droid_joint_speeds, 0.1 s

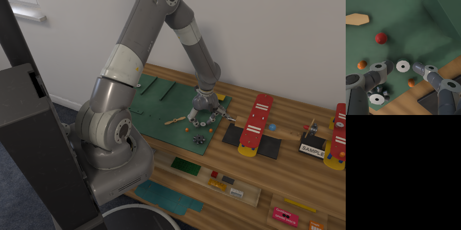R joints -30 45 -16 111 17 31 3, 537 142 793, 0 0 -100, 97 -26 0, 35, tips 0 -30 176, 30 124 157, 0 28 178, -30 125 157. Torso joints 773. Base. Camera -50 -518 1636, 40 63 -67, 84 -55 -2

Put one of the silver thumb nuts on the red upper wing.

[0.01, 0.02, 0.01, 0.00, 0.01, -0.02, 0.00, 0.77, 0.000, 0.022, 0.000, 0.000, 0.000, 0.000, 0.000, -0.022, -0.001, 0.000, 0.000, 0.000, -0.001, 0.000, 0.000, 0.00]
